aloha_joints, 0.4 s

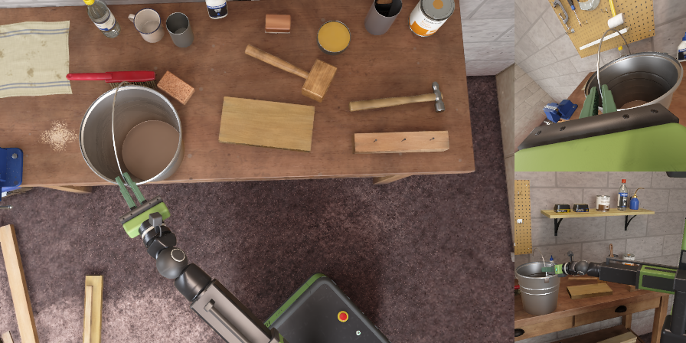R joints -94 162 -39 -19 53, 38 925 303, 14 96 -26, 96 -20 -20, 11. Torso joints 749. Camera 210 600 1406, 8 9 -99, 73 -69 -1
[-1.642, 0.162, -0.685, -0.338, 0.918, 0.10, 0.749]

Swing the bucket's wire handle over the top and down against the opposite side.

[-1.654, 0.178, -0.624, -0.353, 0.577, 0.10, 0.749]
